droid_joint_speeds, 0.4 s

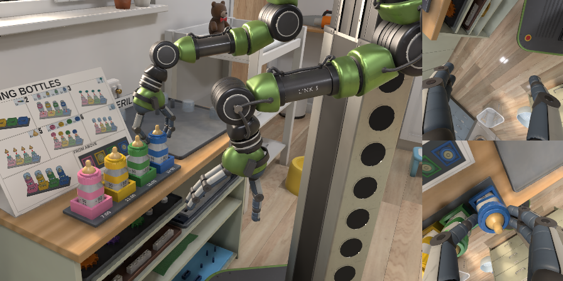R joints -7 -14 96 10 -55 159, 377 -175 112, -18 -8 -98, -89 -41 20, 47, tips 0 -32 145, 12 32 146, -12 32 147. L joints 0 -29 107 0 -100 0, 258 219 119, 30 0 -95, -95 0 -30, 126, tips 0 75 145, 12 -74 147, -12 -74 147. Torso joints 784. Base. Camera 429 911 592, -18 -89 -41, -98 17 5

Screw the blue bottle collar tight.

[-0.01, -0.01, 0.01, -0.04, 0.02, 0.09, 0.68, 0.000, -0.030, 0.007, 0.000, 0.023, 0.005, 0.000, 0.024, 0.005, 0.00, 0.00, 0.00, 0.00, 0.00, 0.00, 0.00, 0.000, 0.000, 0.000, 0.000, 0.000, 0.000, 0.000, 0.000, 0.000, 0.000, 0.000, 0.000, 0.000]
